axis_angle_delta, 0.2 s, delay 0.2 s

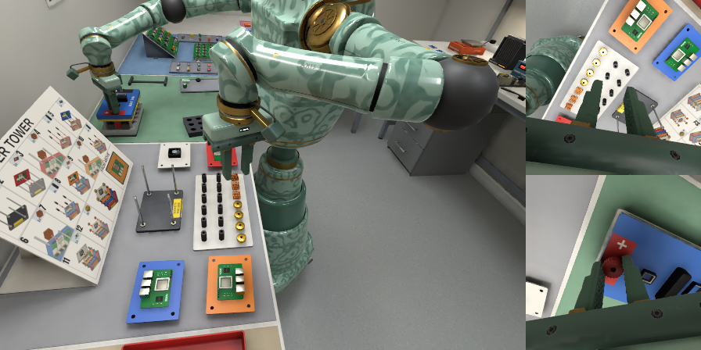R 568 -193 970, -1 -1 -100, 48 -88 0, 23. L 292 391 1125, 0 -1 -100, 98 19 0, 28. Base. Camera 407 806 1488, -29 -70 -65, -95 31 9

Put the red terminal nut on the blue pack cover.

right position: 0.0 0.0 -0.3; rotation: 0.00 -0.01 -1.00 51.8; gripper: 1.3
left position: 0.1 0.0 0.0
base: 0.0 0.0 0.0
